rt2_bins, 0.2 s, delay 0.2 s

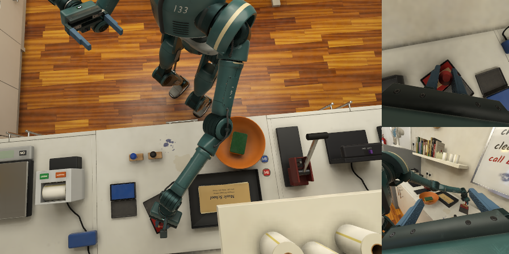R 339 -59 432, 7 100 -7, 91 -3 42, 110. L 713 442 78, 57 18 -80, 31 -95 1, 26. Camera 483 402 1080, -15 -13 -98, -64 77 0

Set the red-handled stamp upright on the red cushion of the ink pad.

0 128 128 128 128 128 128 0 128 128 125 128 128 128 215
